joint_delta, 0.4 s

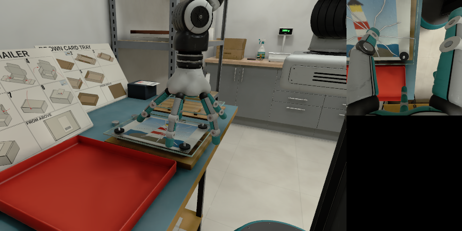R joints -52 29 118 0 33 -79, 345 365 99, 0 0 -100, -65 76 0, 158, tips 0 -90 147, 112 -36 130, 52 72 147, -53 73 147, -112 -36 130. Torso joints 763. Base. Camera 116 820 315, 48 -81 -34, -86 -51 3

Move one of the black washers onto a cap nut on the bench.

R500513498500488500484t500514500i501500500m495492500r507491500l499500499 B500500500
